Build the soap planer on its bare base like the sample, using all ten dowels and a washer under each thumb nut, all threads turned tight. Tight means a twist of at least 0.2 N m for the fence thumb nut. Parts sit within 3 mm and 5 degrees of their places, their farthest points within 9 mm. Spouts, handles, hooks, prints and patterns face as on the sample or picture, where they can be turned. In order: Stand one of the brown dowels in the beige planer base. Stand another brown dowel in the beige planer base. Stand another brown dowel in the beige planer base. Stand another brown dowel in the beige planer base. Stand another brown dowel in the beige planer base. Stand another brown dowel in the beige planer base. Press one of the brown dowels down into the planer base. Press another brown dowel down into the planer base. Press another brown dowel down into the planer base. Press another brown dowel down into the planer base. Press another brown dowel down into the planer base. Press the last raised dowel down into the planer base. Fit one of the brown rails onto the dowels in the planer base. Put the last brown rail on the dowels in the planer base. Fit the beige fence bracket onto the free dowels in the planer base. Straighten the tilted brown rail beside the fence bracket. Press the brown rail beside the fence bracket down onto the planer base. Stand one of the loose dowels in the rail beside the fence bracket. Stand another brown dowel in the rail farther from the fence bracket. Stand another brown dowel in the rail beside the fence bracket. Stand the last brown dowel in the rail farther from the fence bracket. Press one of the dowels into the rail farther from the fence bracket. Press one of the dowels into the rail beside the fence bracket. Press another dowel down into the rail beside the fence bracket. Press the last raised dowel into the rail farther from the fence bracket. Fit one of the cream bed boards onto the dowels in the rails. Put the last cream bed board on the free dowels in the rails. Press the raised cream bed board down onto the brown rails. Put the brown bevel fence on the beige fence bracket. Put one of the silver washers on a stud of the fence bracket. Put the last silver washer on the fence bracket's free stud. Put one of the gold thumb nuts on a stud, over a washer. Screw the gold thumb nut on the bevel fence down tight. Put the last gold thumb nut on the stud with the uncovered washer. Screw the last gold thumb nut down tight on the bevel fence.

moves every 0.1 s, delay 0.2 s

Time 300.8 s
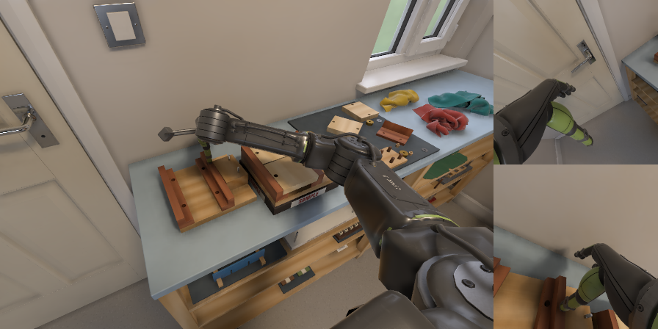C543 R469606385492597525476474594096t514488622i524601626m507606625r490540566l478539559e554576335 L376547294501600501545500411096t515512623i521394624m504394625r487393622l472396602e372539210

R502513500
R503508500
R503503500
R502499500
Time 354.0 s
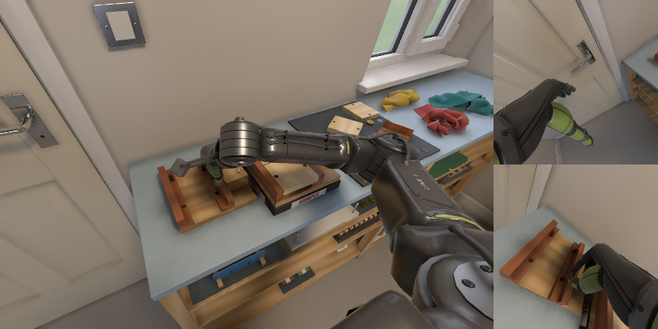C543 R481604347498600506451494587000t515536624i516557625m507544568r490541561l479540555e569573332 L376548294501600500545500411096t515512623i521394624m504394625r487393622l472396602e372539209

R501506500
R501507500
R501506500e502498500
R501506499e502498500
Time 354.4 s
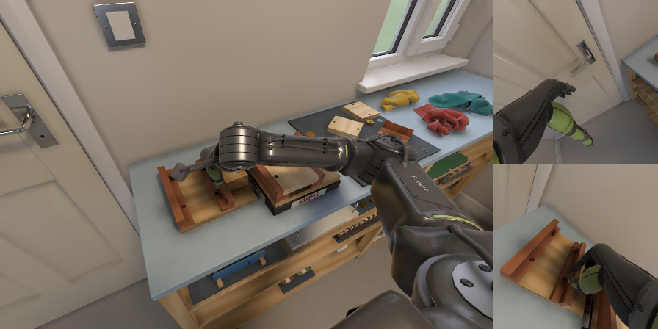C543 R480607347498600506451494587000t515536624i516557625m507544568r490541561l479540555e569574332 L376548294501600500545500411096t515512623i521394624m504394625r487393622l472396602e372539209

R501506499e500502499
R501507499
R501506500500500500500
R501505500
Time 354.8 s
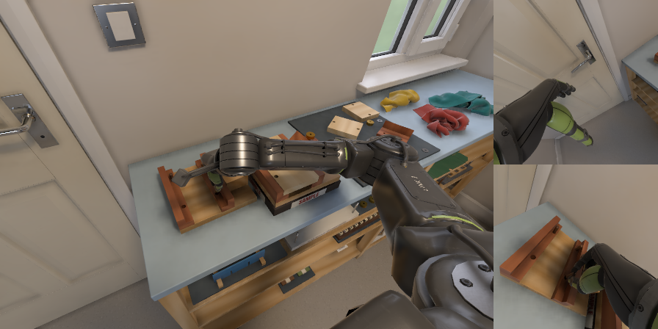C543 R480610347498600506451494587000t515536624i516557625m507544568r490541561l479540555e570575332 L376548294501600500545500411096t515512623i521394624m504394625r487393622l472396602e372539209

R501503499
R501501499
hold
hold
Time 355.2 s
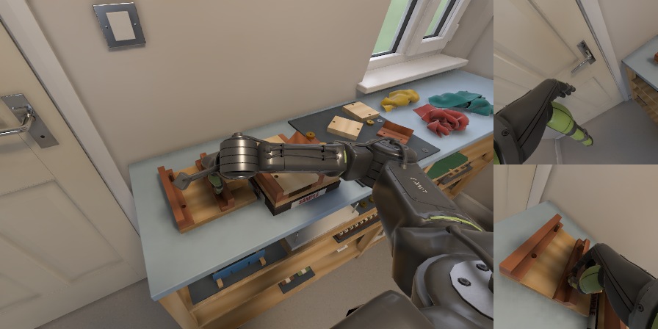C543 R480612347498600506452494587000t515536624i516557625m507544568r490541561l479540555e570576331 L376548294501600500545500411096t515512623i521394624m504394625r487393622l472396602e372539209

Rt501502500i500498500
Rt500501500i500500501
Rt500498500i500502500
Rt500496500i500504499
Rt500495500i500504499
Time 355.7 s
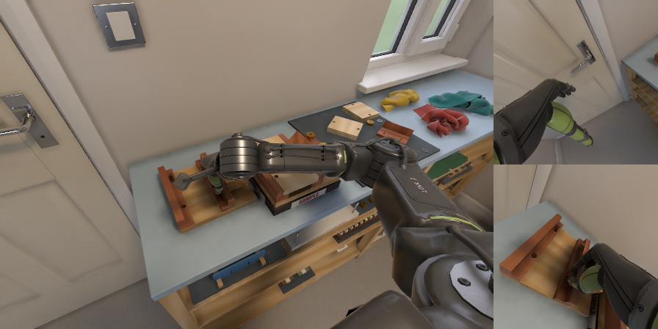C543 R480612347498600506451494587000t515536624i516558626m507544568r490541561l479540555e570576331 L376548294501600500545500411096t515512623i521394624m504394625r487393622l472396602e372539209

Rm500500501r500500501l500500501
Ri499502500m500500502r500500502l500500502
Rt500499500i499502500m500499503
Rt500499500m500499503r500500502l500500502
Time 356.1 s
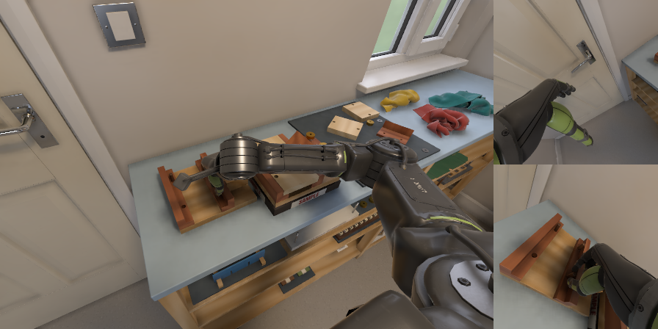C543 R480612347498600506452494587007t515531624i516562625m507544569r490541562l478540556e570576331 L376548294501600500545500411096t515512623i521394624m504394625r487393622l472396602e372539209

Rm500500502r500500502l500500502
Rm500500502
Rm500500502r500500502
Rm500501502r500499501
R501494500t500499500r500499501l501499501
R501486499
R506478500500502500500
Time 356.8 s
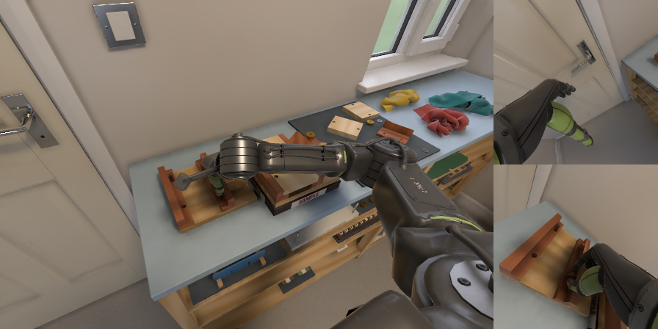C543 R481612347498600506452494587009t515530624i515564625m507543574r490541565l478540559e570575331 L376548294501600500545500411096t515512623i521394624m504394625r487393622l472396602e372539209

R515474503500505500500
R527474507500509500500
R540477510500513500500
R547479512500516500500
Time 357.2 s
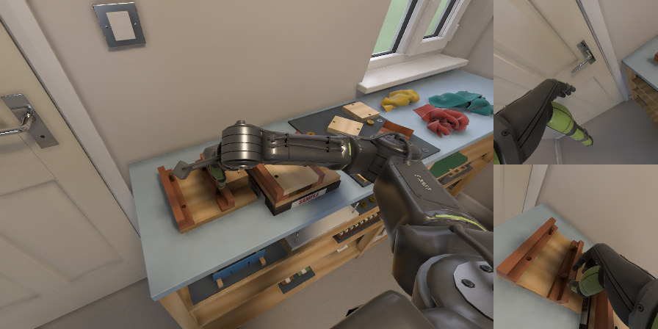C543 R487601349499600506458494591010t515529624i515564625m507544574r490540566l479539559e573571332 L376548294501600500545500411096t515512623i521394624m504394625r487393622l472396602e372539209

R550480513500517500500
R550482513500517500500e534485486
R550482513499517500500e533484484
R550482513499517500500e530485483
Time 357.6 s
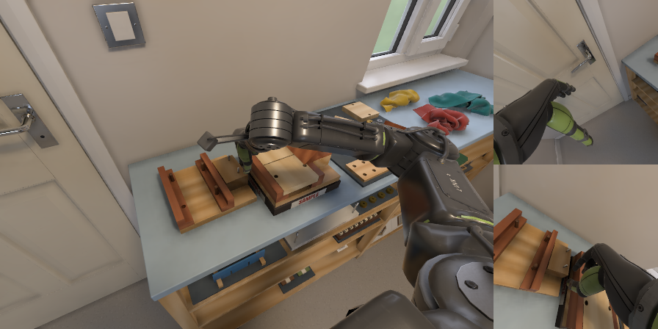C543 R504594354500600507478493597010t515529624i515564625m507544574r490540566l479539559e587565327 L376548294501600500545500411096t515512623i521394624m504394625r487393622l472396602e372539209

R550483514500518500500
R551486513500518499500
R551488513500518499500
R552492514500518500500
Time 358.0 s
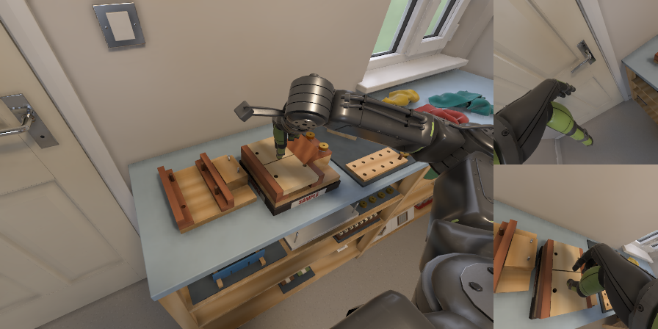C543 R526587360501600506505494600010t515529624i515564625m507544574r490540566l479539559e599559319 L376548294501600500546500411096t515512623i521394624m504394625r487393622l472396602e372539209

R552496514500518500500
R552500513500518500500
R551504513501518500500
R551507514501517499500
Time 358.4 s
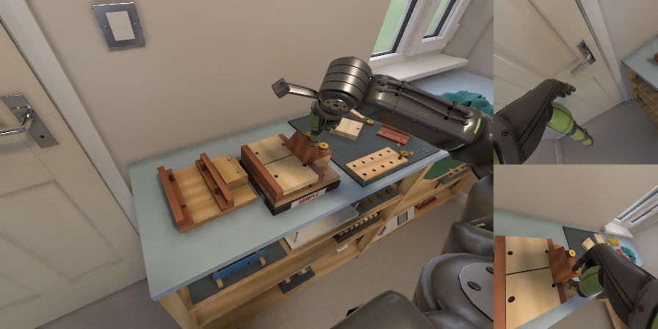C543 R548584367503600505531495595010t515529624i515564625m507544574r490540566l479539559e609556309 L376548294501600500545500411096t515512623i521394624m504394625r487393622l472396602e372539209

R550511513500517499500
R550515513500517500500
R550516513500518500500 L500499499
R549516513500518500500
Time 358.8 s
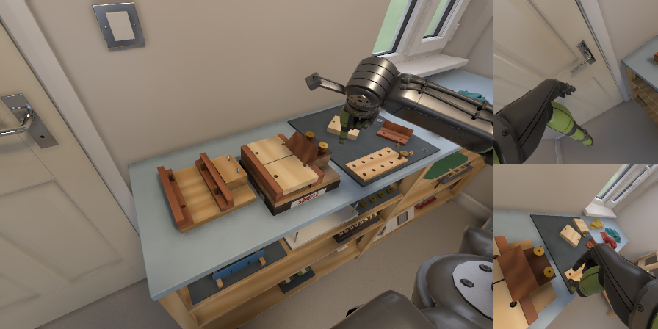C543 R570589373504600504555494584010t515529624i515564625m507544574r490540566l479539559e615553301 L376548294501600500545500411096t515512623i521394624m504394625r487393622l472396602e372539209

R549516513501517499500
R549516513501517499500
R549516513501517500500
R549516513500517500500
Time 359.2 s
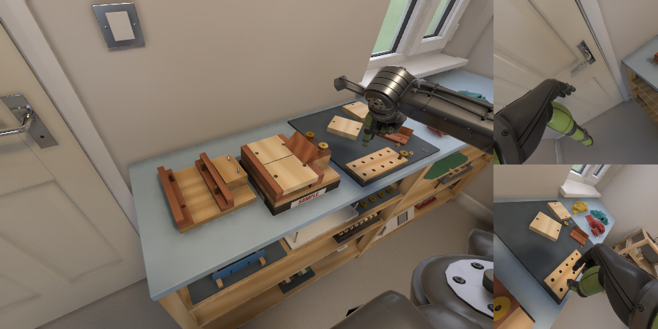C543 R592596379505600503574494566010t515529624i515564625m507544574r490540566l479539559e616552298 L376548294501600500545500411096t515512623i521394624m504394625r487393622l472396602e372539209

R548516513500517499500
R546515512500516499500
R542514512501515499500
R533514509501512499500
